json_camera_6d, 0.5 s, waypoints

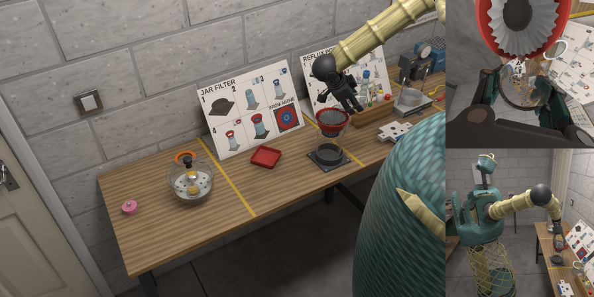R 459 -164 1334, 60 37 71, -10 -85 52, 61. Base. Camera 1043, -10 -76 -65
{"arm": {"position": [0.459, -0.164, 1.334], "rotation": [-0.796, 0.384, 0.468, -0.100, -0.846, 0.523], "gripper": 0.061}, "base": [0.000, 0.000, 0.000]}

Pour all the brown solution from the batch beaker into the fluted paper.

{"arm": {"position": [0.466, -0.158, 1.339], "rotation": [-0.963, 0.133, 0.233, 0.018, -0.834, 0.552], "gripper": 0.046}, "base": [0.000, 0.000, 0.000]}
